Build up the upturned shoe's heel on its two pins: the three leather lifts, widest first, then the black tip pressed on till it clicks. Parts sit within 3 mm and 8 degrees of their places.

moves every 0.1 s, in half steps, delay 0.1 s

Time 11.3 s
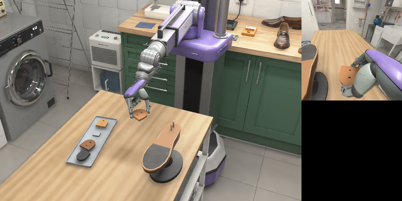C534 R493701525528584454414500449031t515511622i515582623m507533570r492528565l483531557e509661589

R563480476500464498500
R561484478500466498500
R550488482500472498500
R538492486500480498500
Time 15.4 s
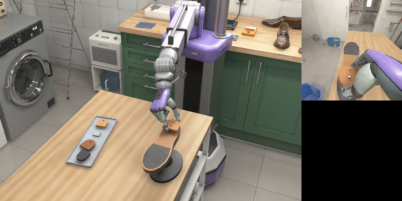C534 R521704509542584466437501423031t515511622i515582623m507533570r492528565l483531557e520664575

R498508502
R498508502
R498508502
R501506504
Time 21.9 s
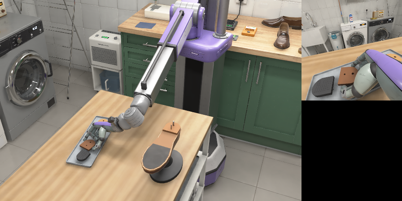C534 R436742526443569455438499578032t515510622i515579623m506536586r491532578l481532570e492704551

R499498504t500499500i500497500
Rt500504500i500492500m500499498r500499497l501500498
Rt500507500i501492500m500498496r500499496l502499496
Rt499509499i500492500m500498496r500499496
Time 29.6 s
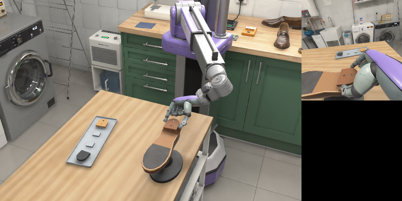C534 R521701512456569443421501562033t515508623i516579623m507533571r492528565l483530557e564668550

R439464549500496500500t500493498i500509499m500502510r500501506l500500505
R425472561500494500500t499505500i499501500m499504515r499503512l499502513
R418484566502492500500t499507500i499496500m499503510r499503509
R418494568502492500500t500513500i500490501m500501503r499501503l500501505
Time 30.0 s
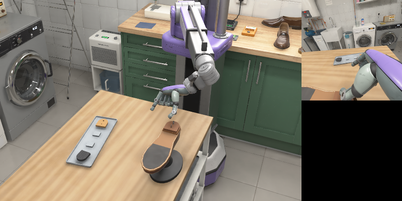C534 R506695523458570441419501558037t515508622i515584623m506536585r491531576l482532568e551663563

R416502568500492500500t500497500i500499500m500501502r500501502l500501503
R416508568500492500500t500498500r500500501
R416516568502490500500t500499500
R418522568502490500500t500503500
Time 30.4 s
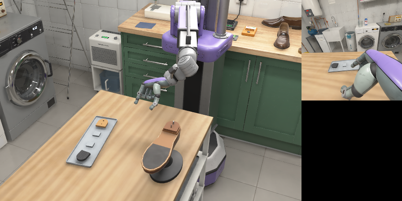C534 R489697536463570439415501553035t515509622i515582623m506537587r491531578l482532570e536664579

R422530566502490500500t500502500i500499500
R423536563502488500500t500506499i500493500m500499498r500499497l501500499
R423542561502488500500t500501500i500502500m500499500r500500499l500500501
R425546561502488500500t500505500i500498500m500499499r500500499l501500500
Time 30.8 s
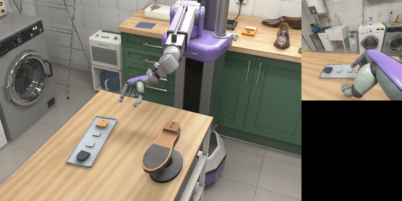C534 R475704548468571438411500546029t515514622i515579623m506536586r491531578l482532569e525669591

R429552560504488499500t500498500i500504500m500500501l500500501
R430558558504488499500
R434564553502486500500
R437568551502486500500t500499500
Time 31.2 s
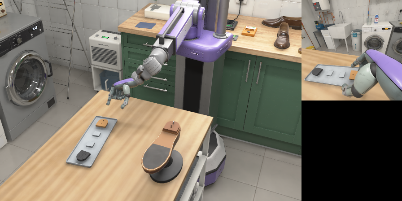C534 R459718561475573436407500536032t515513622i515583623m506536587r491531578l482532570e508680608

R445566546504488499500
R454562540504488497500
R464550530502490498500
R473536523500494500500
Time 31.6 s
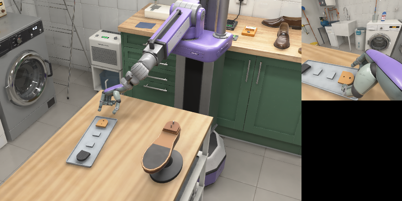C534 R449731568482574435404500527032t515513622i515583623m506536587r491531578l482532570e498690617

R486518512
hold
R500500502502500500500
hold
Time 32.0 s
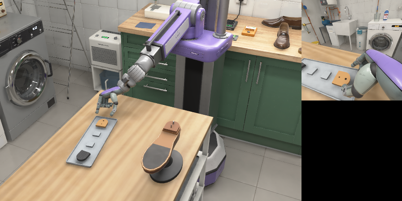C534 R447733570482574435404500526032t515513622i515583623m506536587r491531578l482532570e497692618

hold
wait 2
R496504488
R492510475
R491516467
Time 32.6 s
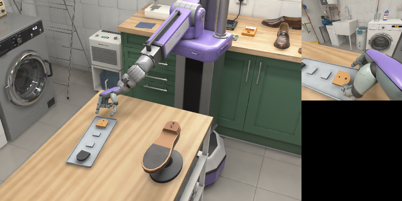C534 R447734568482574436404500526032t515513622i515583623m506536587r491531578l482532570e496693616

R491520471
R493522483
R497522492
R500518500
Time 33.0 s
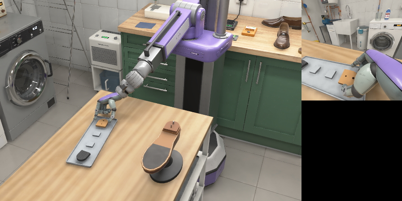C534 R445739563482575436404500526032t515513622i515583623m506536587r491531578l482532570e494697611

R500516502t500501500
R498510502t500504500i500497500
R498504502
hold
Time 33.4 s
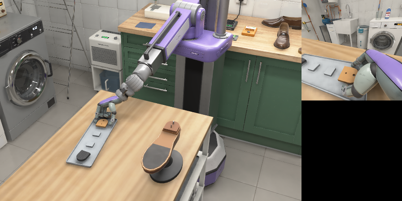C534 R445742563482574436404500526029t515514622i516581623m506536587r491531578l482532570e494700611

R498498502t500502500i500496500
hold
R498498502i500496500
Rt500502500i499497500
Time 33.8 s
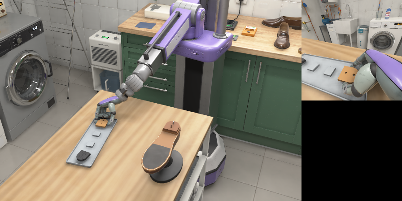C534 R445742563482575436404500526025t515517622i516577623m506536587r491531578l482532570e494700611

Rt500498500i499500500
Rt500503500i500496500m500500498r500500499l501500500
Rt500506499i501493500m500498496r500499496l501499496
Rm500498496l502499496
R500490502t501513498i501487499m500498496r500499496l502499496
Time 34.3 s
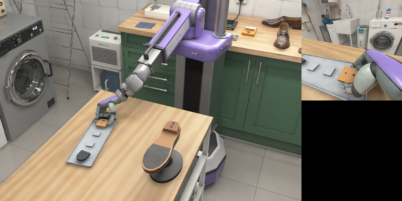C534 R445742563482575436404500526023t515517622i515576623m506535584r491531576l482531568e494700611

R500474502t501514498i501486498m500498496r500499496l502500496
R508458499t501516497i501484498m500499496r500499496l501500496
R521444491500502500500m500499496r500499496l501499496
R538428482m500499496r500499496l500499496
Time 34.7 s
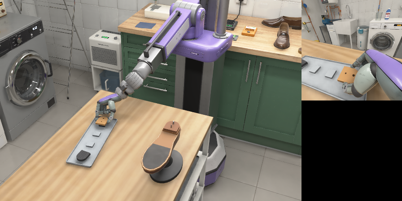C534 R446736562482575436404500527021t515517622i515574623m506533579r492530572l484531562e496693610

R551418475498504500500m500499496r500499496
R562414472498504500500m500499496r500499496l500500498
R569416466500504500500m500499496r500500496l501501498
R577422463500504500500
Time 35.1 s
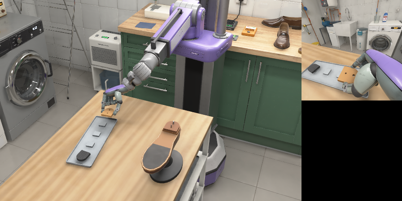C534 R457719557480574436404500529021t515518622i515574623m507532575r492528568l483530559e507679605

R581430460500504500500m500500497r500500496l500501499
R586438457500504500500
R588446457500504500500
R594452454498504500500m500501498r500500498
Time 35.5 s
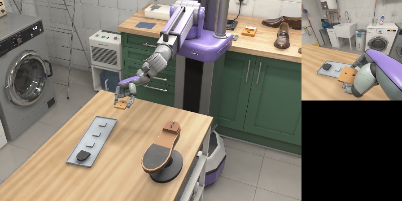C534 R475705548478575437405500533020t515518622i515574623m507532571r492528565l483531556e522668596

R595460452498504498500
R597466452500504498500
R599474451500504500500
R601482451500504500500
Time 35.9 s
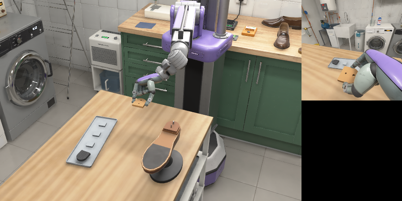C534 R495697538476575438407500536021t515518622i515574623m507533570r492528564l483531556e539662586

R603490451
R598496454500502498500
R592502455500504500500
R579508461
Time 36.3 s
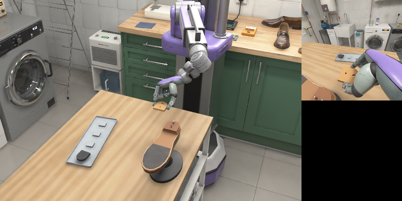C534 R516696528474575439408500539021t515518622i515574623m507533570r492528564l483531556e557662574

R560510472500502498500
R536506484
R515502495
hold
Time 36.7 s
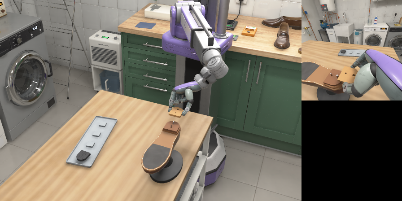C534 R527698522473575439408500540021t515518622i515574623m507533570r492528564l483531556e564663569

hold
hold
hold
R489498484
R482500464
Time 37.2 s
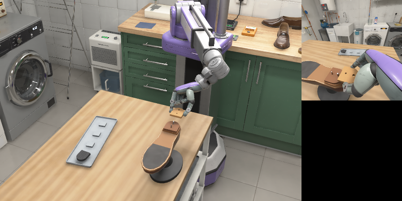C534 R527698522474575439408500540021t515518622i515574623m507533570r492528564l483531556e564663568

R476502453
R478502453498500502500
R482502462
R486502474
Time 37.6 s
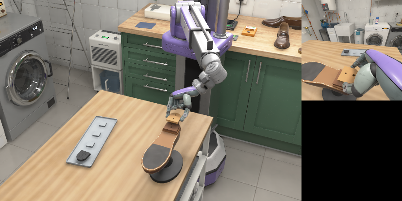C534 R523699512473574439408500540021t515518622i515574623m507533570r492528564l483531556e561664559

R492500489
hold
hold
hold
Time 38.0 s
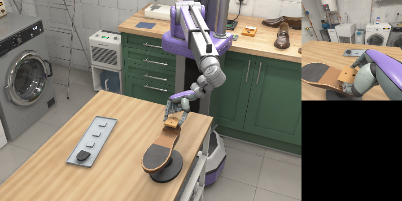C534 R521699509473574439408500540021t515518622i515574623m507533570r492528564l483531556e560664557

R498500502
R498502502498500500500
R498502502
R498502502
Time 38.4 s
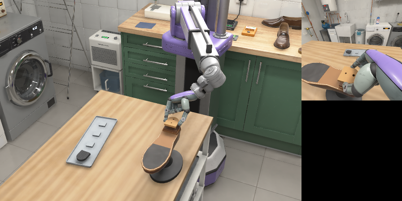C534 R521700509473574438408500540021t515518622i515574623m507533570r492528564l483531556e560665557

R498502502
R498502502
R501504504
R501506504
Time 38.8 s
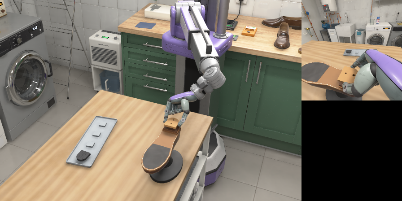C534 R521701509473574438408500540021t515518622i515574623m507533570r492528564l483531556e560666557

R500508502
R498506502
R498506502
R498506502
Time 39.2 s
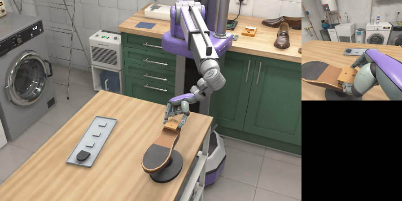C534 R521703509473574438408500540021t515518622i515574623m507533570r492528564l483531556e560668557

hold
R498498502
hold
hold
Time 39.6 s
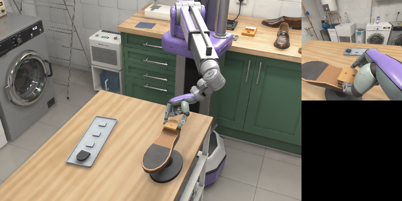C534 R521703510473574438408500540021t515518622i515574623m507533570r492528564l483531556e560668557

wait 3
Rt501515497i501486498
R500498502t500507499i500493499r500500499
Rt500499500i500501500r500500501l500500501
R498496502r499500500l500500499
R498494502t500499500r500500499l500500499
R498488502i500501500r500500499l501500500
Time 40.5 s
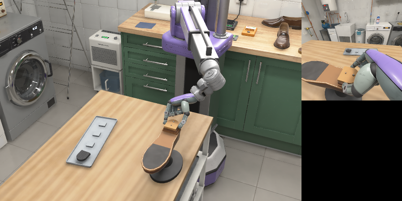C534 R521703509473574438408500540024t515516622i515576623m507533570r492528565l483531556e560668557

R496480503t500499500i500501500l500500501
R478468512500504500500t500495500i500505500m500500502r500500502l500500502
R457462523502510500500t500492500i500509500m500500506r500500505l500499505
R435466535504514499500t500494499i500507499m500500509r499502509l500500506
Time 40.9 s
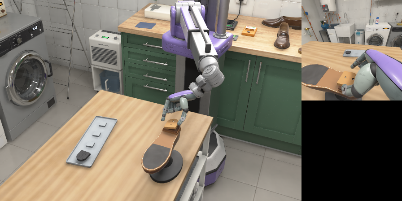C534 R517697511471574439410500543032t515510622i515581623m507533572r492528567l483531558e557663558

R424474541502514500500t500503500i500501500m500504515r499503511l500502513
R431484538502512500500t500506499i500497500
R450492528502510500500t500511500i500492501m500502504r500501502l500501505
R474496514t500499500i500499500m499501502r500500501l500501503
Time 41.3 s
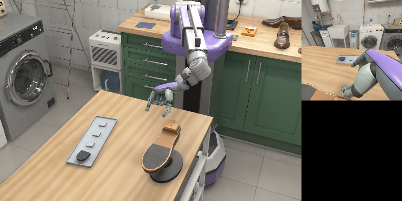C534 R503694519467575444414499550029t515514622i515581623m507536586r491531578l482532569e546659561

Rt500498500l500500502
Rt500499500i500498500m500500501r500500499l500500501
Rt500507499i500491500m500499496r500499496l501499498
Rt501510499i501488500m500498496l501499496
